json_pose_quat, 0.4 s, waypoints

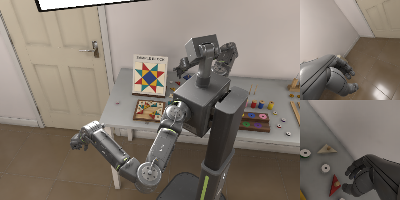R 459 -455 69, 1 0 -100, 72 -70 0, 17, tips 12 24 104, 20 54 105, 5 54 105, -8 34 55, -18 33 50. L 360 519 248, 1 0 -100, -98 -21 -1, 17, tips 13 -25 104, 20 -54 105, 5 -54 105, -8 -33 56, -18 -33 50. Base. Camera -379 920 1200, 48 -59 -65, -78 -63 -1
{"right": {"position": [0.459, -0.455, 0.069], "rotation": [0.000, -0.922, -0.388, -0.004], "gripper": 0.017, "thumb": [0.012, 0.024, 0.104], "index": [0.020, 0.054, 0.105], "middle": [0.005, 0.054, 0.105], "ring": [-0.008, 0.034, 0.055], "little": [-0.018, 0.033, 0.050]}, "left": {"position": [0.360, 0.519, 0.248], "rotation": [0.002, -0.777, 0.629, -0.002], "gripper": 0.017, "thumb": [0.013, -0.025, 0.104], "index": [0.020, -0.054, 0.105], "middle": [0.005, -0.054, 0.105], "ring": [-0.008, -0.033, 0.056], "little": [-0.018, -0.033, 0.050]}, "base": [0.000, 0.000, 0.000]}

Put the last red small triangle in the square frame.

{"right": {"position": [0.461, -0.453, 0.021], "rotation": [-0.002, -0.922, -0.388, 0.001], "gripper": 0.018, "thumb": [0.012, 0.024, 0.105], "middle": [0.005, 0.055, 0.105], "ring": [-0.009, 0.034, 0.055]}, "left": {"thumb": [0.013, -0.024, 0.105], "index": [0.019, -0.055, 0.105]}}
